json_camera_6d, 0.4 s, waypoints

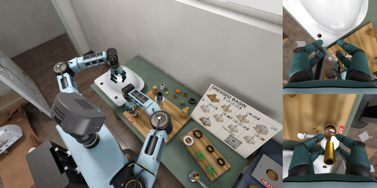R -58 108 1023, 7 58 81, -58 69 -44, 26, tips 19 -21 130, 19 21 130, -19 22 131, -19 -22 130. L -161 -107 1036, 7 58 81, 99 -12 0, 33, tips 19 25 131, 19 -25 131, -19 -25 131, -19 25 131. Base. Camera 1013, -7 -58 -81
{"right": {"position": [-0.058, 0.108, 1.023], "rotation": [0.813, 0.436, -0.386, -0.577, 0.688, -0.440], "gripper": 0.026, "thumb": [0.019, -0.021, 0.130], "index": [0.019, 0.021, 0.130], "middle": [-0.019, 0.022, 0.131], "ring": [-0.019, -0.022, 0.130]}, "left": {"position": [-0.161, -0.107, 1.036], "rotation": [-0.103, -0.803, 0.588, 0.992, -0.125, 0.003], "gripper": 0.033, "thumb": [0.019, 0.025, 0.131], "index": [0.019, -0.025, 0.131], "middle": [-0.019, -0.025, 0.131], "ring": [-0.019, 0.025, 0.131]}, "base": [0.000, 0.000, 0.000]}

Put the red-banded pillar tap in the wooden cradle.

{"right": {"position": [-0.057, 0.119, 1.039], "rotation": [0.813, 0.436, -0.387, -0.578, 0.687, -0.440], "gripper": 0.012, "thumb": [0.018, -0.002, 0.123], "index": [0.019, -0.010, 0.115], "middle": [-0.019, -0.011, 0.115], "ring": [-0.019, 0.010, 0.115]}, "left": {"position": [-0.161, -0.107, 1.036], "rotation": [-0.103, -0.803, 0.587, 0.992, -0.125, 0.003], "gripper": 0.034, "thumb": [0.019, 0.025, 0.131], "index": [0.019, -0.025, 0.131], "middle": [-0.019, -0.025, 0.131], "ring": [-0.019, 0.025, 0.131]}, "base": [0.000, 0.000, 0.000]}
